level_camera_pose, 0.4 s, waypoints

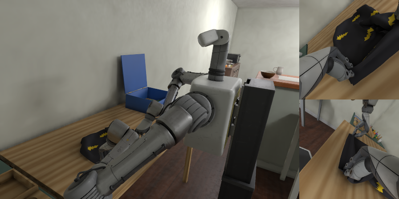R 4 626 1067, 0 100 0, -67 0 -75, 0, tips 17 41 135, 26 53 135, 4 54 135, -11 52 132. L -142 621 841, 18 98 -11, 75 -21 -62, 0, tips 17 -39 135, 26 -52 135, 5 -54 136, -11 -51 132. Base. Camera 1426, 2 31 95, 100 -7 0
R501656517500600500433500425000t500500500i500500500m500500500r500500500 L464655460518598489575479438000t500500500i500500500m500500500r500500500 B500500500

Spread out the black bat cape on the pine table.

Rt507545475i492475487m501487493 L464655461t507454476i492524487m500516491
